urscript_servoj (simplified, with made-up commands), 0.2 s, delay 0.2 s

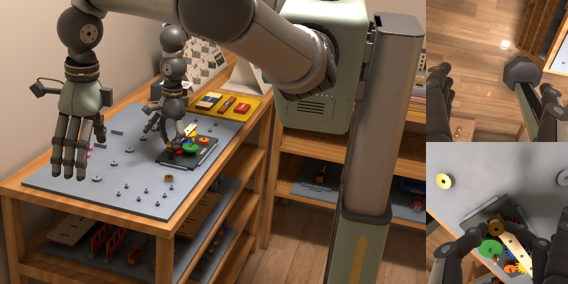R joints 104 36 -128 117 -58 -3 -157, 444 -191 83, 1 0 -100, 80 -60 1, 21, tips 0 -22 145, 23 94 136, 0 17 146, -23 89 139. L joints 151 59 -142 114 -83 26 -137, 447 393 326, 0 0 -100, 0 -100 0, 126, tips 0 76 145, 23 -74 147, 0 -74 147, -23 -74 147. Torso joints 796. Base. Camera 48 1259 806, 16 -89 -43, -98 -21 6
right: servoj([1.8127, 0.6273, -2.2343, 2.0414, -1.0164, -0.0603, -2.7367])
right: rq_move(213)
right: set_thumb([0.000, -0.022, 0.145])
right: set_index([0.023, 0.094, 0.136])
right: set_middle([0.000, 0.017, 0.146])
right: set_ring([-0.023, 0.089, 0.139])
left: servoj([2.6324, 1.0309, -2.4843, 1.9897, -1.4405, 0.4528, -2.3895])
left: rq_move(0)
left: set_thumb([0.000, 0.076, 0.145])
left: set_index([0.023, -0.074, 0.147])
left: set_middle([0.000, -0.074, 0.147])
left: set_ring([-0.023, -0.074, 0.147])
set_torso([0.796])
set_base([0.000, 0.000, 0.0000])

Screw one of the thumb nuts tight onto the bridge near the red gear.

right: servoj([1.7746, 0.6474, -2.1793, 2.0374, -1.0671, -0.0744, -2.3065])
right: rq_move(243)
right: set_thumb([0.000, -0.017, 0.143])
right: set_middle([0.000, 0.012, 0.144])
left: servoj([2.6330, 1.0313, -2.4841, 1.9906, -1.4407, 0.4528, -2.3889])
set_base([0.000, 0.000, -0.0003])
